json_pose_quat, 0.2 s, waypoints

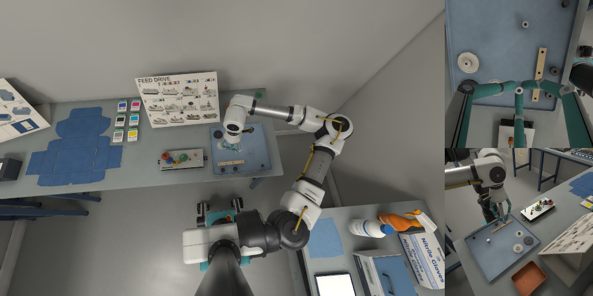R 438 -101 913, 0 0 -100, -90 43 0, 9, tips 0 -11 199, 9 6 199, -10 6 199. Base. Camera 105 -15 1791, 36 -4 -93, -12 -99 0
{"arm": {"position": [0.438, -0.101, 0.913], "rotation": [0.000, 0.532, -0.847, 0.001], "gripper": 0.009, "thumb": [0.000, -0.011, 0.199], "index": [0.009, 0.006, 0.199], "middle": [-0.010, 0.006, 0.199]}, "base": [0.000, 0.000, 0.000]}

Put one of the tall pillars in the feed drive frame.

{"arm": {"position": [0.441, -0.030, 0.919], "rotation": [0.000, 0.532, -0.846, 0.000], "gripper": 0.000, "thumb": [0.000, -0.002, 0.197], "index": [-0.001, -0.001, 0.196], "middle": [0.000, 0.001, 0.196]}}
